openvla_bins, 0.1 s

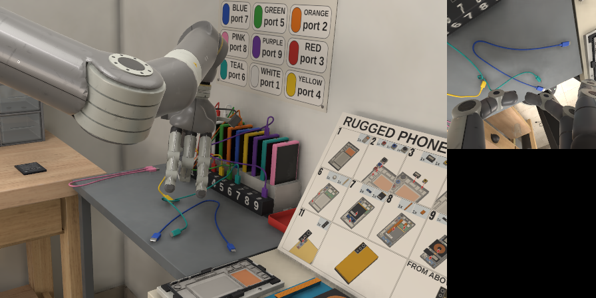R -85 62 1073, -15 97 17, 10 18 -98, 12, tips 0 -19 158, 30 118 163, 0 16 160, -30 123 158. Base. Camera 473, 4 -96 -29

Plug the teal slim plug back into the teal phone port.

128 134 121 126 109 133 20 128 128 128 128 128 128 128 128 128 128 128 128 128 128 128
